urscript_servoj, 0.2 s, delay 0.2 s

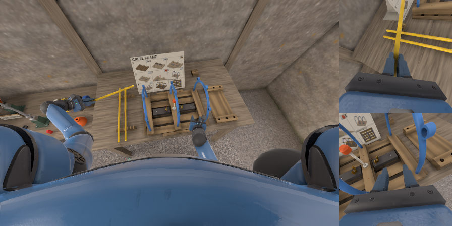R joints -20 -29 120 -33 -45 -138, 427 -179 141, 81 -11 -57, -14 -99 0, 40. L joints 53 32 58 50 -91 54, 543 543 170, 61 -48 -64, -79 -41 -45, 13. Torso joints 728. Base. Head 0 63. Camera 94 1 874, 45 0 -89, 0 -100 0
servoj([-0.3553, -0.5013, 2.1030, -0.5801, -0.7904, -2.4059]) # right
rq_move(146) # right
servoj([0.9231, 0.5668, 1.0176, 0.8796, -1.5939, 0.9510]) # left
rq_move(221) # left
set_torso([0.728])
set_base([0.000, 0.000, 0.0000])
set_head([0.0017, 1.0995])

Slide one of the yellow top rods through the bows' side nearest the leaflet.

servoj([-0.3555, -0.5022, 2.1038, -0.5806, -0.7902, -2.4054]) # right
servoj([0.8499, 0.7186, 0.8038, 0.9349, -1.6415, 0.7053]) # left
rq_move(255) # left
set_base([0.000, 0.000, 0.0001])
set_head([-0.0004, 1.0996])
